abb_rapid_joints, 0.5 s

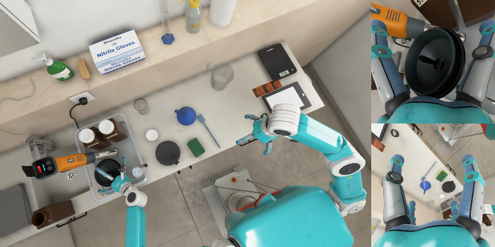R joints 144 19 -96 34 140 -115 -39, 419 1 427, 0 0 -100, 0 100 0, 126, tips 0 -73 123, 72 0 123, 0 72 123, -72 0 123. L joints 108 102 -122 106 -146 44 3, 535 622 147, 73 47 -49, 54 -84 1, 126, tips 0 92 110, 92 0 111, 0 -91 111, -91 0 111. Torso joints 373. Camera 403 285 1150, 21 -9 -97, -40 -92 0
T_ROB_R: MoveAbsJ [143.7,19.3,-96.2,34.4,140.5,-115.3,-39.3], vmax, fine, tool0;
T_ROB_R: g_MoveTo 126.1;
T_ROB_R: Set_thumb [0.0,-72.5,123.2];
T_ROB_R: Set_index [72.4,0.0,123.3];
T_ROB_R: Set_middle [0.0,72.4,123.3];
T_ROB_R: Set_ring [-72.4,0.0,123.3];
T_ROB_L: MoveAbsJ [108.3,102.1,-122.0,105.8,-146.3,44.3,3.0], vmax, fine, tool0;
T_ROB_L: g_MoveTo 126.1;
T_ROB_L: Set_thumb [0.0,91.7,110.4];
T_ROB_L: Set_index [92.3,0.0,110.9];
T_ROB_L: Set_middle [0.0,-90.9,111.2];
T_ROB_L: Set_ring [-90.9,0.0,111.2];
Set_torso [372.6];

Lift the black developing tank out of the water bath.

T_ROB_R: MoveAbsJ [143.7,19.3,-96.2,34.3,140.5,-115.4,-39.3], vmax, fine, tool0;
T_ROB_L: MoveAbsJ [107.2,101.4,-122.2,105.1,-147.5,43.6,4.5], vmax, fine, tool0;
T_ROB_L: Set_thumb [0.0,91.6,110.4];
T_ROB_L: Set_index [91.4,0.0,110.5];
T_ROB_L: Set_middle [0.0,-91.9,110.3];
T_ROB_L: Set_ring [-91.9,0.0,110.3];
